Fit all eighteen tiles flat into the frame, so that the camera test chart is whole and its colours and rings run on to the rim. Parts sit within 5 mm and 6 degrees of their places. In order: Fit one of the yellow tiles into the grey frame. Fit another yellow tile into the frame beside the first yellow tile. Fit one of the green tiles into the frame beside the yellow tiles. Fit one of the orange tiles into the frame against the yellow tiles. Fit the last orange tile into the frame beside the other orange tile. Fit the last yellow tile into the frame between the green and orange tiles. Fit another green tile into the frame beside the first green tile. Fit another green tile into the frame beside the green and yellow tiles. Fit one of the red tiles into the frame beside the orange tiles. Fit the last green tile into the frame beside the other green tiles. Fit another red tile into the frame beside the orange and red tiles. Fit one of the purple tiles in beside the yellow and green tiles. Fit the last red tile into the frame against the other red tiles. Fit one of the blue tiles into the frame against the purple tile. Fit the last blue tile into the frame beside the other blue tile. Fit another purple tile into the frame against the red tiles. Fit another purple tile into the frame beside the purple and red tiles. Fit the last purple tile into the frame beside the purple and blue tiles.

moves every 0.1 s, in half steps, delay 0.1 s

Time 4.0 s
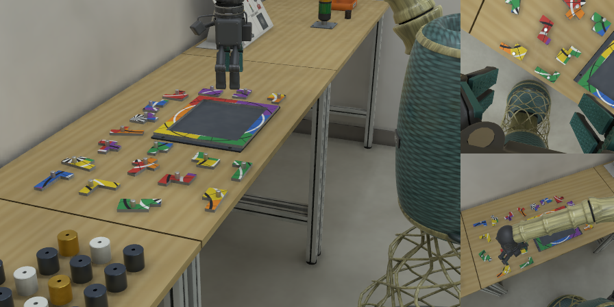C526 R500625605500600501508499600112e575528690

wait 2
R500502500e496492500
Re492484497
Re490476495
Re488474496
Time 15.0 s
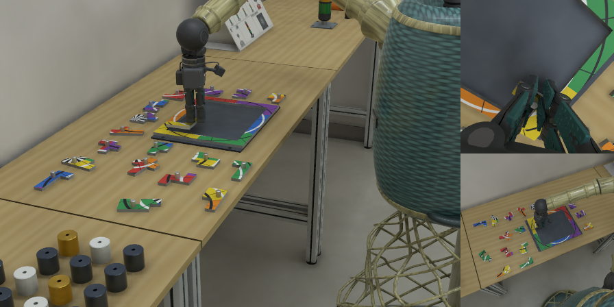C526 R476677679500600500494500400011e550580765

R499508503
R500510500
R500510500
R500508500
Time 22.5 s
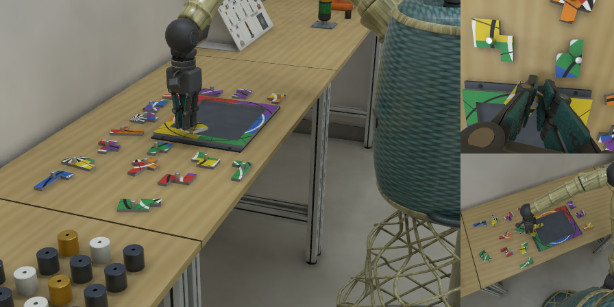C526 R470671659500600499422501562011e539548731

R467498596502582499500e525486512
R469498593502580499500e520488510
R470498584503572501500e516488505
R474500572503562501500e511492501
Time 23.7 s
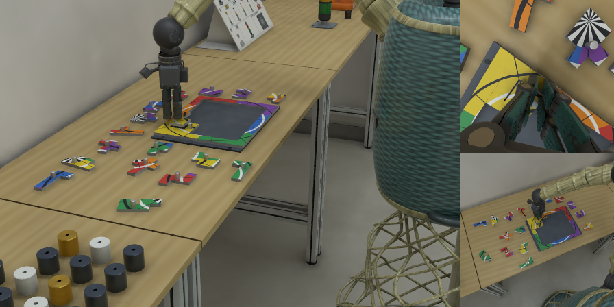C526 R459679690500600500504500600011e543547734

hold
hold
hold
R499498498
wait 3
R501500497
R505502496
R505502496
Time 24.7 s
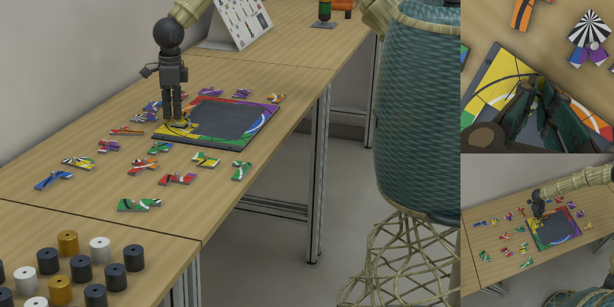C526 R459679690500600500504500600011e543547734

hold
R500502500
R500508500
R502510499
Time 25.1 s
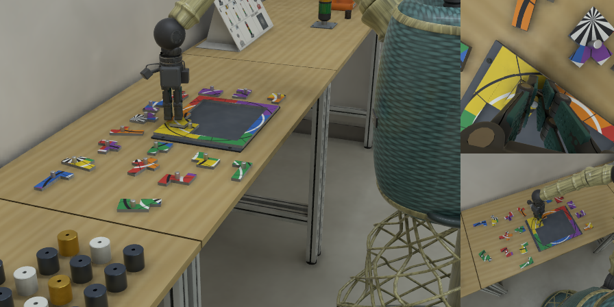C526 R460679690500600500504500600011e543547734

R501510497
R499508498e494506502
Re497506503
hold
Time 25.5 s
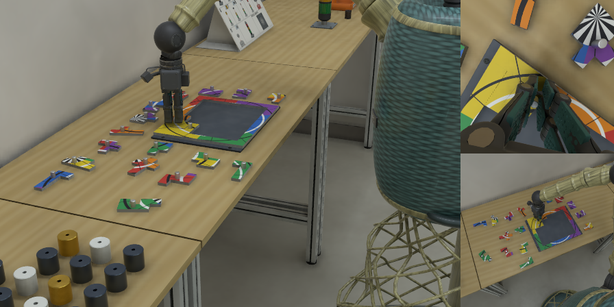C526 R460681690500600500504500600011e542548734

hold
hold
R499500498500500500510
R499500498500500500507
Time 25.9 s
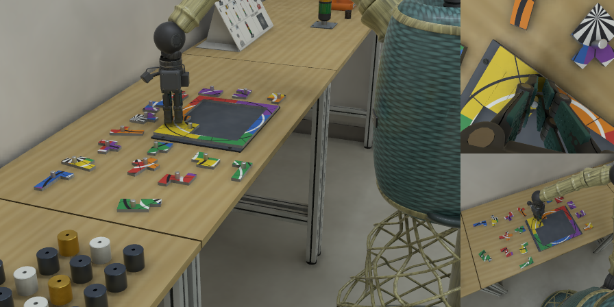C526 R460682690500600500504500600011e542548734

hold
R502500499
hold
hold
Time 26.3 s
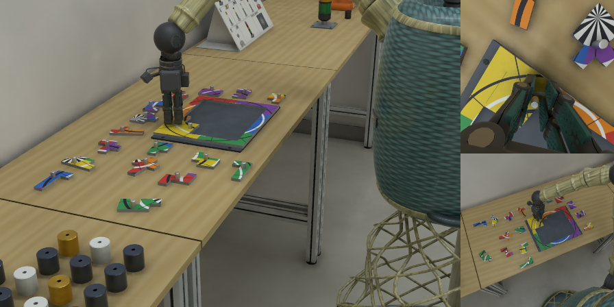C526 R460682689500600500504500600018e541548734

hold
R500472500
R501448497500500500509
R507450483500496500500e521480499
R511472464500494500500e508486491
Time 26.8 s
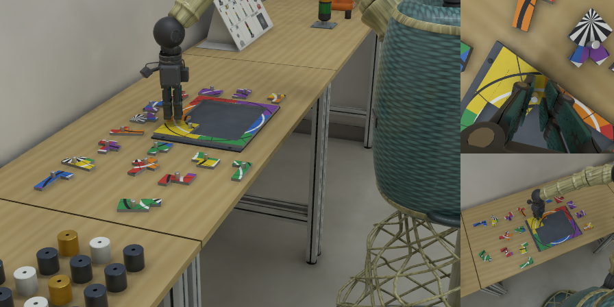C526 R460676690500600500504500600018e544545734

R518488443500490500500e496484476
R526496421500486500500e488482464
R535498405500484500500e483484457
R537500398500482500500e481484451
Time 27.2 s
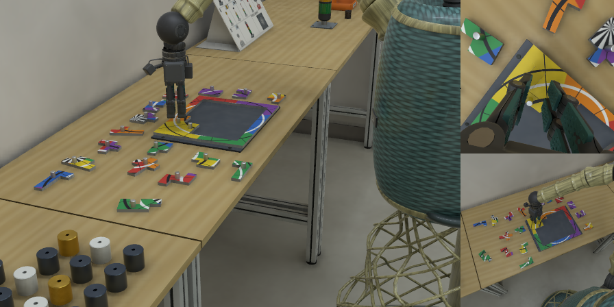C526 R463673680500600500497500600027e544542729

R535500399500482500500e480486448
R536500397500482500500e479486446
R536500397500482500500e479488444
R535500399499482498500
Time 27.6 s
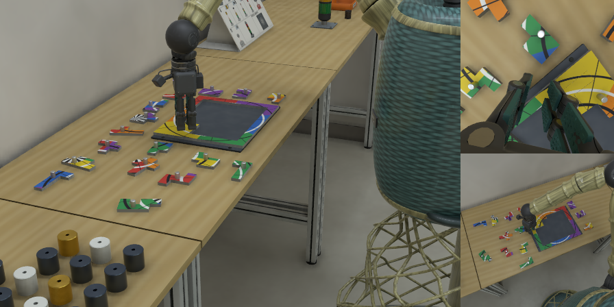C526 R472672656499600501483499598027e540538717

R532500409497482499500
R528500423498486501500
R521506444498490501500
R512514462497494499500e483508481
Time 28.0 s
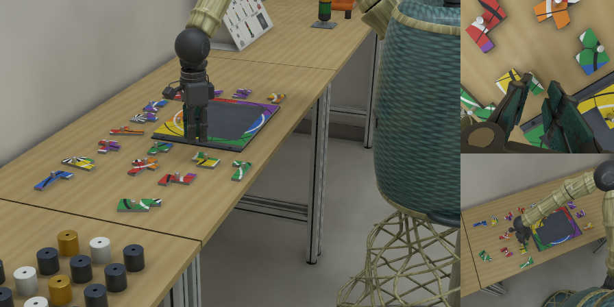C526 R478673638500600501471499596027e536535704

R507520483499496498500e484514491
R502520493e487510494
R501510497
hold
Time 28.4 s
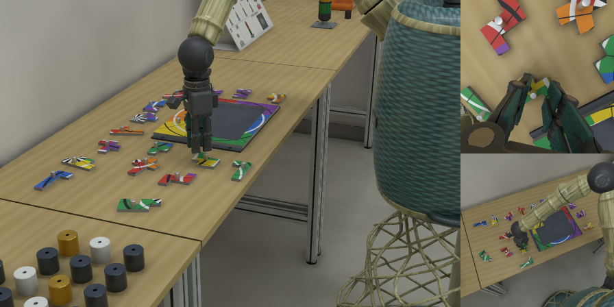C526 R480676631500600500467500594027e533537700

hold
R500500500
R499502498
R501512497
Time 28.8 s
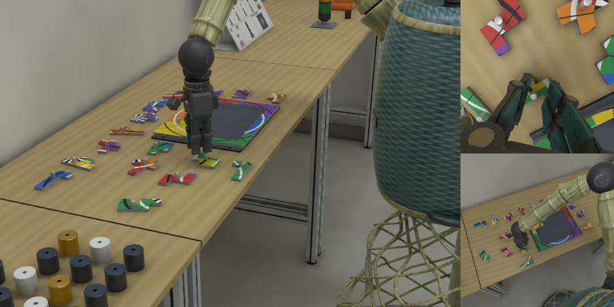C526 R480677630500600500467500594027e533537701

R504522499
R502528499
R500526500
R500516500
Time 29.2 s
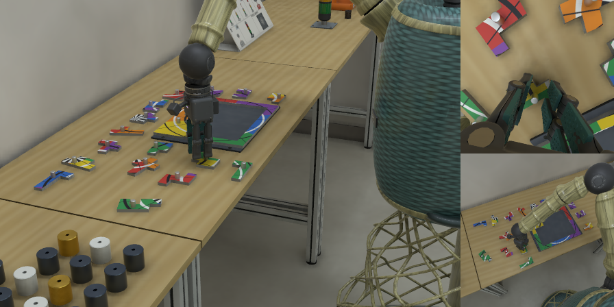C526 R481681630500600500467500594027e531538699

R502506499
hold
hold
R499500498500500500480
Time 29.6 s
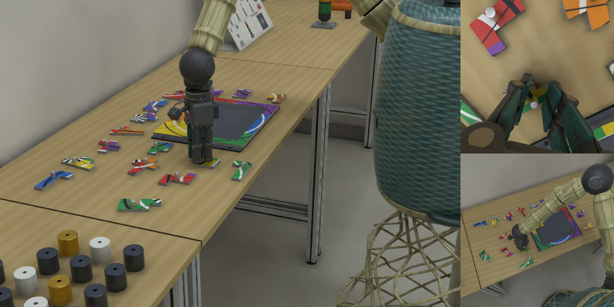C526 R481683630500600500467500594027e530539697

hold
R500498500
hold
hold
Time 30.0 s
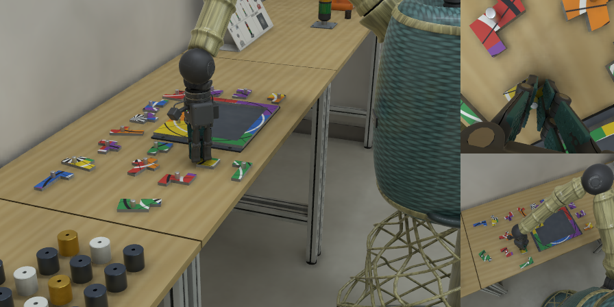C526 R481683630500600500467500594011e530539697

hold
R500466500e517490518
R501436502500502500500e533478529
R502438512500512500500e536474526
R500462525500526500500e532476519
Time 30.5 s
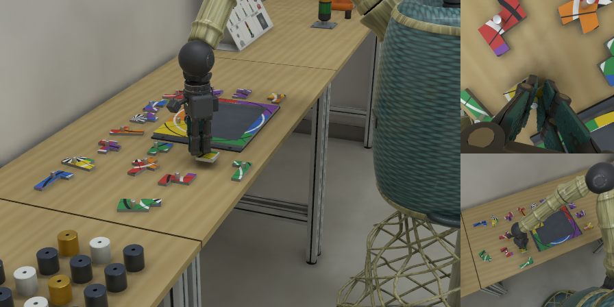C526 R480678630500600500467500594011e533536701

R499484547500544500500e532476512
R501494565500560500500e534472507
R503498575500572500500e535470505
R501498582502578499500e536470500
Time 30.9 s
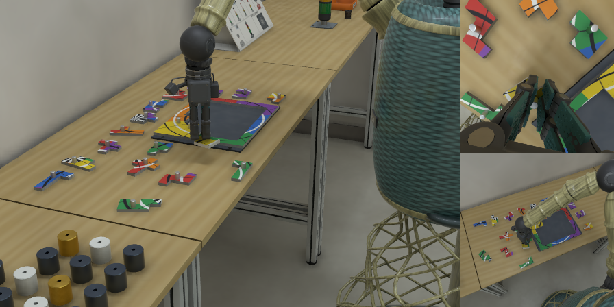C526 R481671640500600500498500600011e541531704

R502500586502580499500
R504500585502580499500
R501498584502580499500
R501498582502578499500e527478493
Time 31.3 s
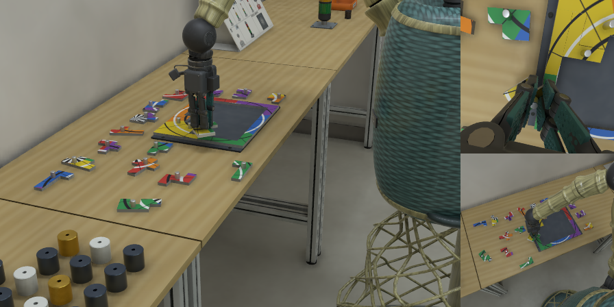C526 R481671656500600500548500587011e548524704

R502498573500570500500
R501500565500560500500
R501508546502544499500
R502518529502528499500
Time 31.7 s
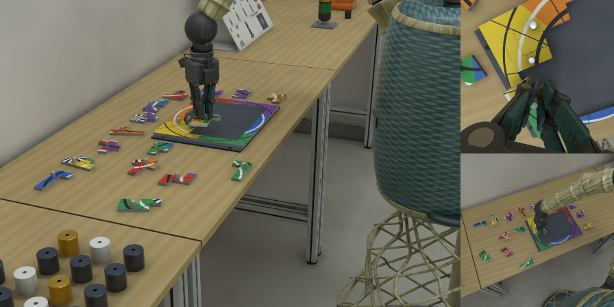C526 R482671673500600499588500548011e553521703

R501528515502514499500
R500532506
R501526502501502502500e482512498
R500514500
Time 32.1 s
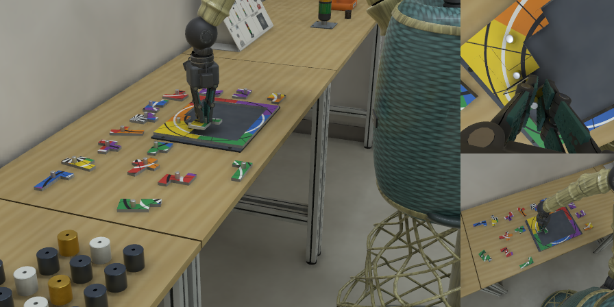C526 R482677679501600500595499531011e550522700

R502504499500500500500
hold
R499500498
hold
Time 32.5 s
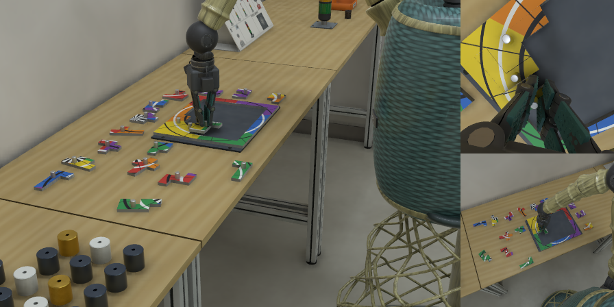C526 R482679679500600500595500530011e549523700

hold
R501502497
R502504495500498500500
R502504495
R501502497
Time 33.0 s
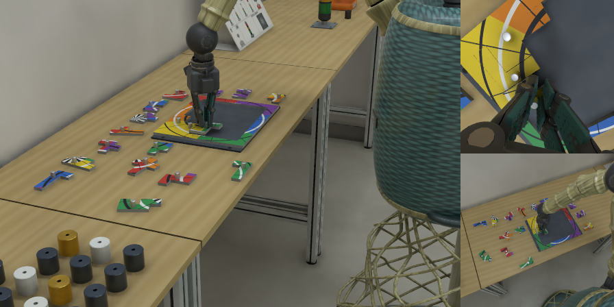C526 R482679678500600500595500531011e548523700

R502504499
R500508500
R499510498
R497510499
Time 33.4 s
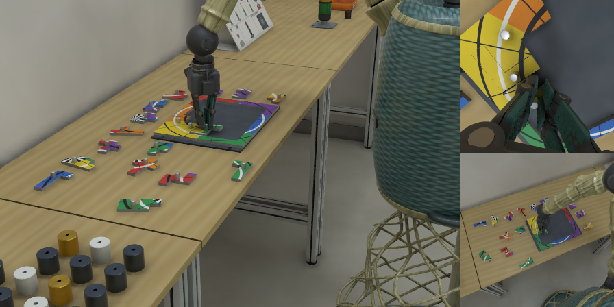C526 R482681678500600500595500531011e547524700

hold
R499500498
hold
hold
R500500500500500500510
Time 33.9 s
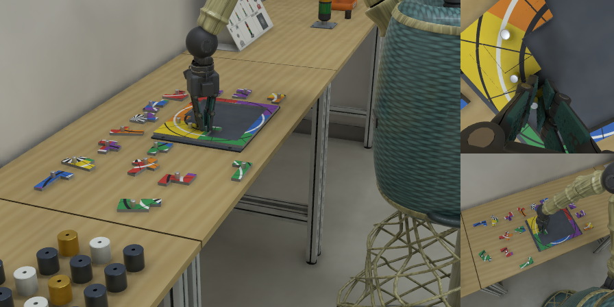C526 R482682678500600500595500531011e546525699

R500500500500500500507
hold
hold
hold
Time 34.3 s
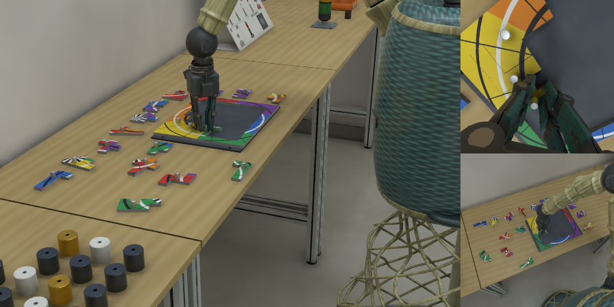C526 R482682678500600500595500531018e546525699

hold
R502472499
R503448501500500500509
R513452513500498500500
R525472529500496500500
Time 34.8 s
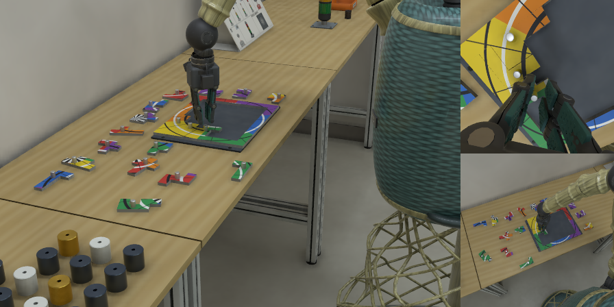C526 R483675679500600500595500532023e550522700

R544490555500494500500e547488550
R561496574500490500500
R576498590500488500500
R579498595500488500500e572492568
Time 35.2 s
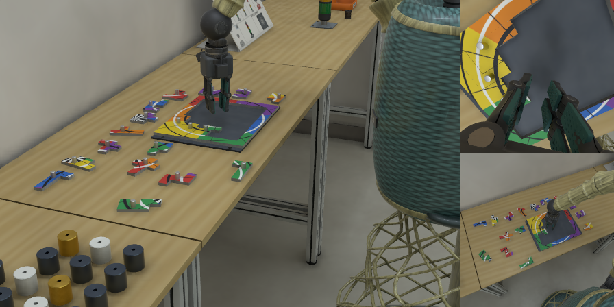C526 R494673692500600500593500537027e561519710

R580498597502488499500e579494570
R580500597502488499500e582498565
R581500599502488499500e585500562
R583498599501488497500e588502559
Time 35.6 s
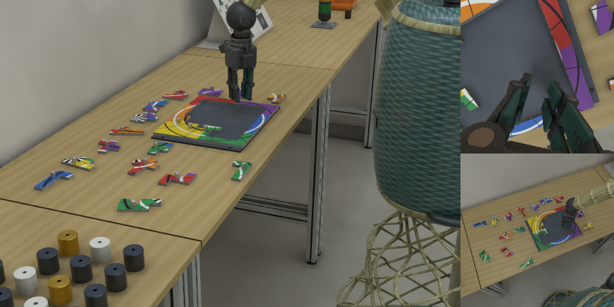C526 R509673710499600499590501545027e578518726

R583498599501488497500e589504550
R580500597504490499500e560482496
R570498586504490499500e515462444
R558496571504492499500e492464435
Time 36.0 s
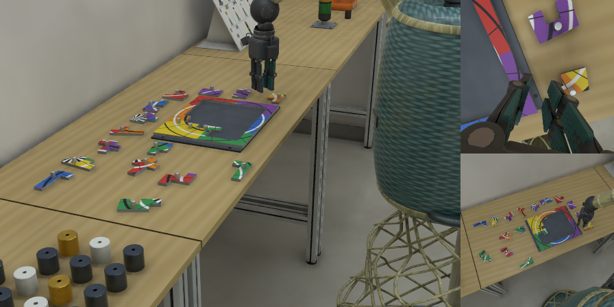C526 R529673734499600499585501553027e597517735

R541504551504494499500e490482463
R530512538504496499500e490498491
R517520524e485504501
R507518508e482506502
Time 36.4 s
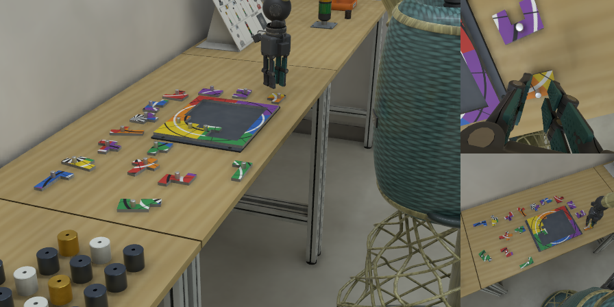C526 R537675745500600500582501557027e597513729

R502510499e485504499
Re493500498
hold
hold
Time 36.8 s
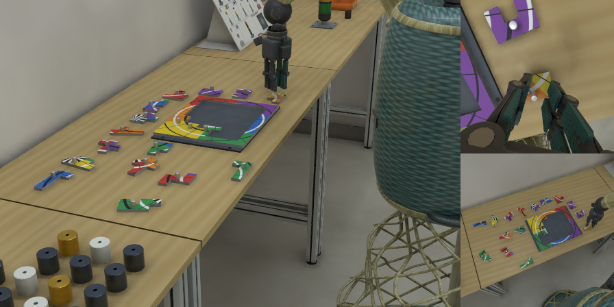C526 R538677745500600500582500557027e595514729

R501512496
R502524495
R503528497
R502524499
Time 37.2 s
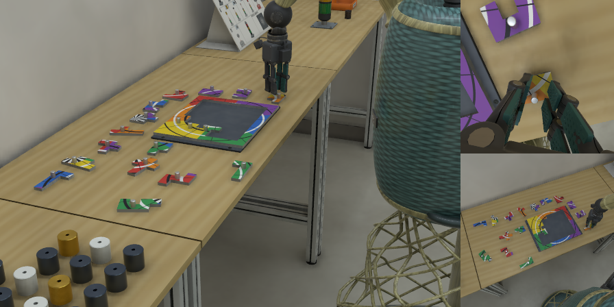C526 R538681744500600500582500557027e592515729

R501514497
R499506498
hold
R500500500
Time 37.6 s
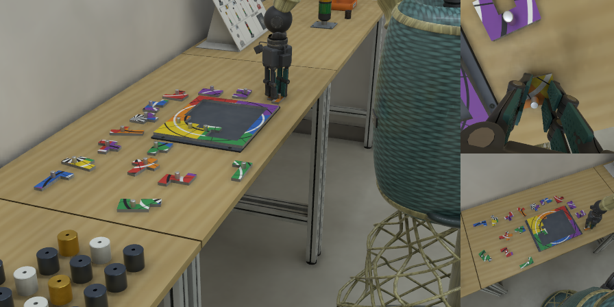C526 R538683744500600500583500557027e588517730

R500500500500498500480
hold
hold
hold
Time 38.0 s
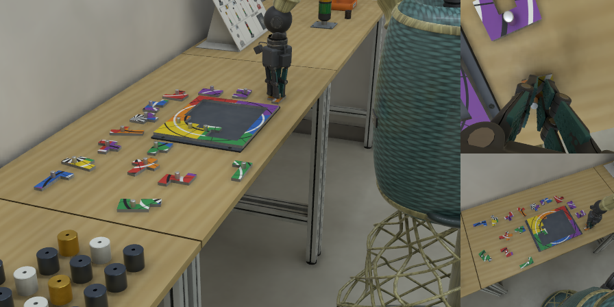C526 R538684744500600500582500557011e588517730

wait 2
R502464499
R499434498
R494436489500488500500e541470465
R483458482500474500500e506478462
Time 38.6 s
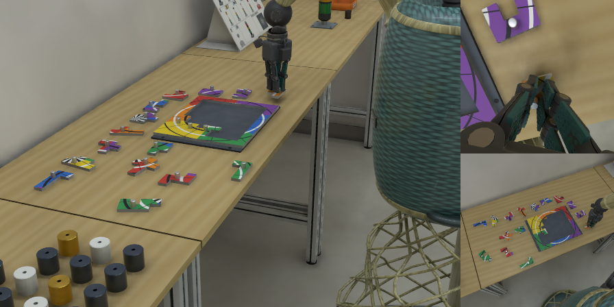C526 R538679745500600500582500557011e595514728

R466482476500454500500e495494487
R457496468500438500500e496512518
R453500461500428500500
R446500455500422500500
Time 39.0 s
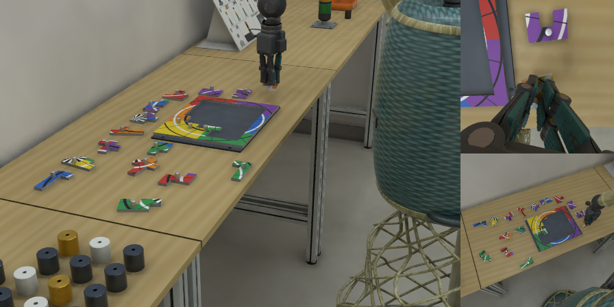C526 R533671740500600500564500577011e595512725

R444500454498418501500
R445500456498418501500e494536555
R447500457498420501500e489538554
R445500456500418500500e482540553
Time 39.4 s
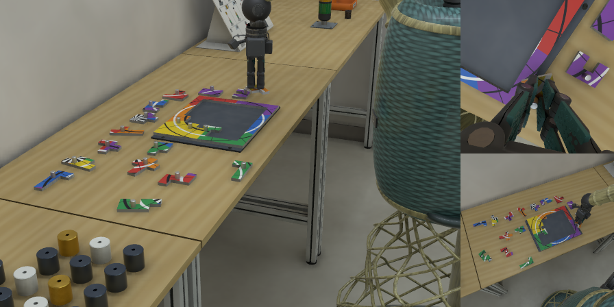C526 R520671730500600500502500600011e593518734

R444500454501418502500
R446500453499418503500
R446500455498418501500
R447500457498418501500e466550543
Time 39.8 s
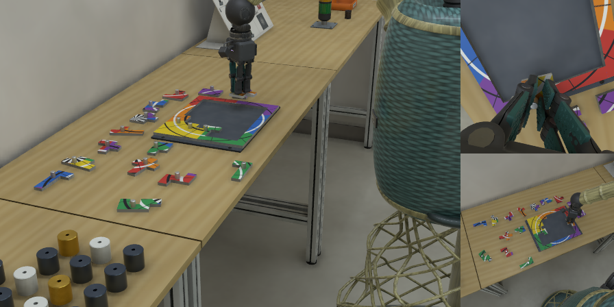C526 R507671720500600500443500582011e587526744

R445500456498420501500e463550540
R446500455499420503500e458548531
R446500455499420503500e455544524
R445500456501418502500e453544518
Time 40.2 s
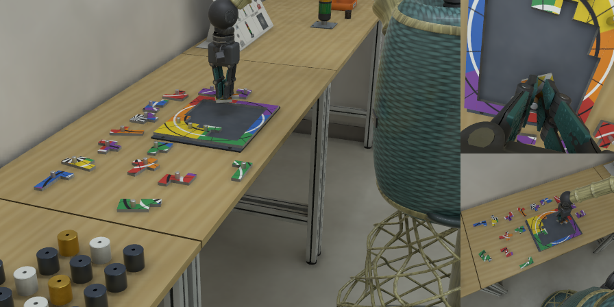C526 R495671711501600500406501534011e578537752

R445500456501418502500
R446500455498418501500
R452498459498428501500
R461502467499440503500
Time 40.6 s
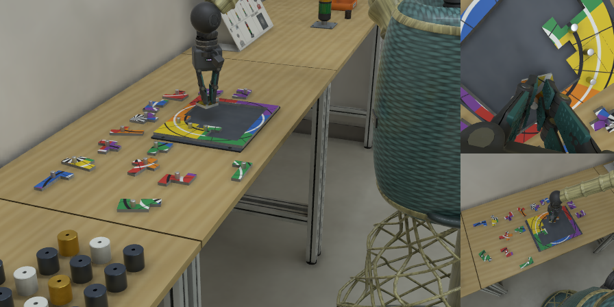C526 R483671701501600500404501473011e567546754

R470508474499454503500
R481518483498470501500
R490526491500484500500
R497532497500494500500e482516502
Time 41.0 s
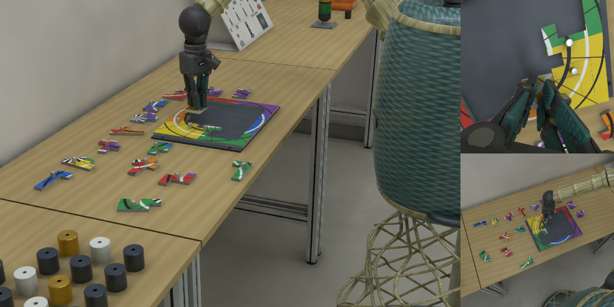C526 R477672696500600500418500443011e560551753

R499526498e489514504
R500514500
R502504499
R501500497
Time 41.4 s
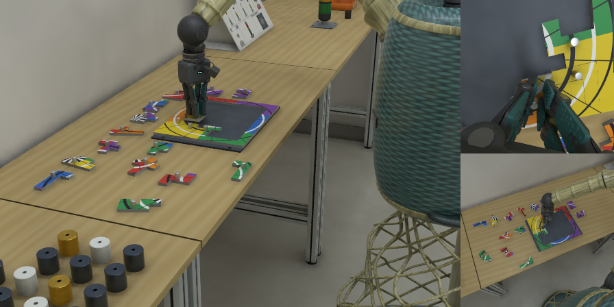C526 R476678695500600500421500439011e557553753

hold
hold
hold
R500502500
R500504500501498502500
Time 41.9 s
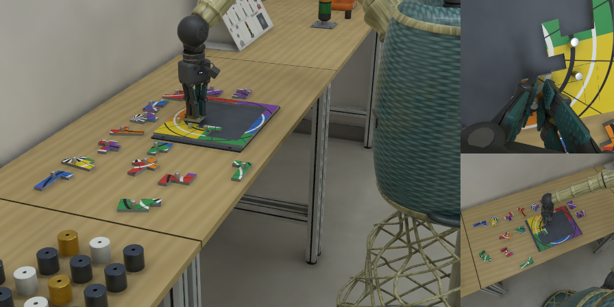C526 R476679695500600500421500439011e556553753

R500508500
R502508499500500500500
R499510498
R497510499
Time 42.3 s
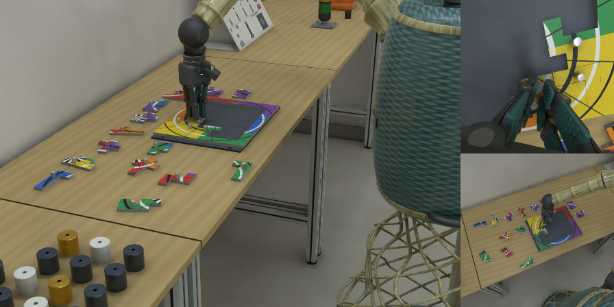C526 R476680696500600500421500438011e556554753

hold
hold
R501500497
hold
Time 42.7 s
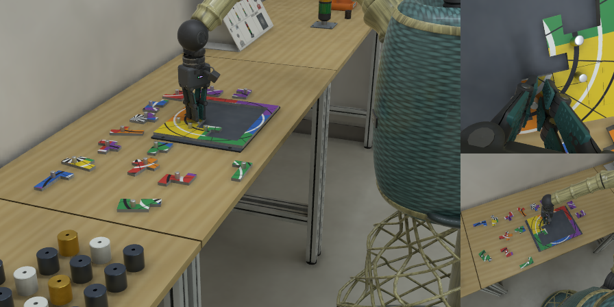C526 R475682696500600500421500438011e555554752

R500500500
hold
hold
R500500500
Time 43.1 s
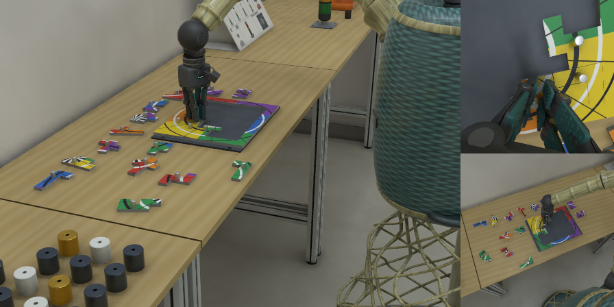C526 R476682696500600500421500438011e555554752

hold
hold
R500500500500500500510
R500500500500500500507
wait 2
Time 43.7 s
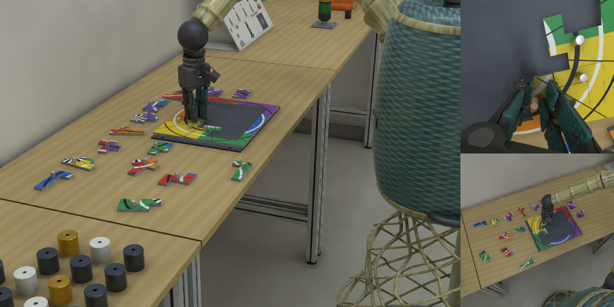C526 R475682696500600500421500438020e555554753

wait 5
R501498497
hold
hold
R499500498
R499498498
R500476500
R499452498500500500509
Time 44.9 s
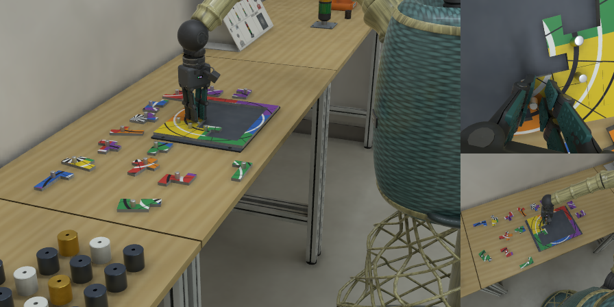C526 R475682695500600500421500438018e555554752

R487452492500504500500
R468470486500508500500e487494486
R439488477500512500500e458502470
R417496467500518500500e436506450
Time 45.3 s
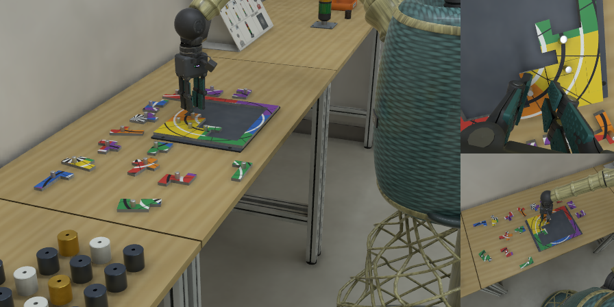C526 R472673694500600500419500441027e556551751

R403500459500522500500e424510437
R396500455500524500500e422514432
R391500455500524500500e422518427
R392502457501524502500e425524429
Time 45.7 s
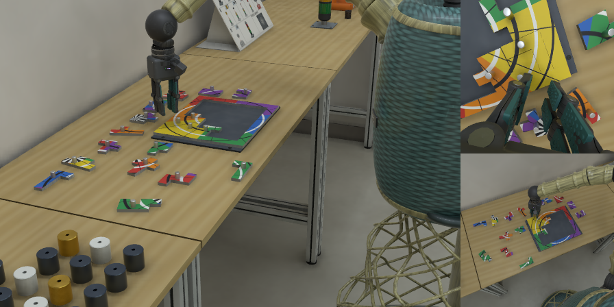C526 R452672686501600500411501454027e541553738

R403500459501522502500e436524437
R418500465501518502500
R438506473499514503500
R458514483499510503500
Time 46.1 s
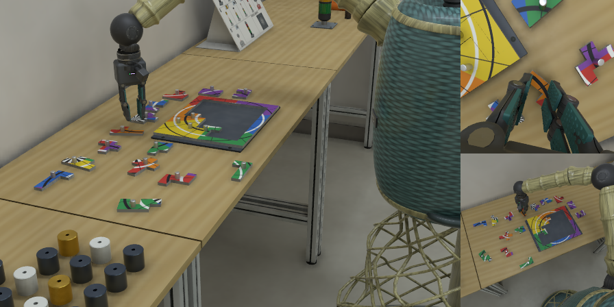C526 R431673678501600500405501469027e526559724

R477518493
R490520497501502502500
R497512499
hold
